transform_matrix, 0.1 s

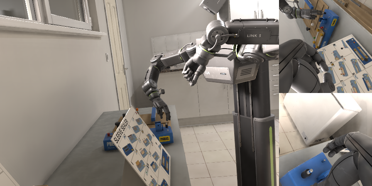R 333 -198 121, -2 8 -100, 2 100 8, 64, tips 13 3 105, 20 79 106, 5 79 105, -8 33 55, -18 33 50. L 471 269 368, 57 -2 -82, 34 92 21, 0, tips 15 -31 91, 16 -48 92, 6 -37 62, -8 -34 56, -18 -33 50. Base. Camera 1009 1031 535, -40 -90 -18, -90 42 -13
right matrix: -1.000 0.017 -0.021 0.333 0.016 0.997 0.077 -0.198 0.022 0.077 -0.997 0.121; gripper: 0.064; thumb: 0.013 0.003 0.105; index: 0.020 0.079 0.106; middle: 0.005 0.079 0.105; ring: -0.008 0.033 0.055; little: -0.018 0.033 0.050
left matrix: -0.748 0.338 0.571 0.471 0.396 0.918 -0.023 0.269 -0.532 0.209 -0.821 0.368; gripper: 0.000; thumb: 0.015 -0.031 0.091; index: 0.016 -0.048 0.092; middle: 0.006 -0.037 0.062; ring: -0.008 -0.034 0.056; little: -0.018 -0.033 0.050
base: 0.000 0.000 0.000

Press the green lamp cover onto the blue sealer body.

right matrix: -0.989 0.146 -0.011 0.372 0.144 0.987 0.073 -0.217 0.022 0.071 -0.997 0.127; gripper: 0.043; thumb: 0.013 0.016 0.105; index: 0.020 0.068 0.106; middle: 0.005 0.067 0.105; little: -0.017 0.033 0.050
left middle: 0.006 -0.037 0.063; ring: -0.009 -0.034 0.056
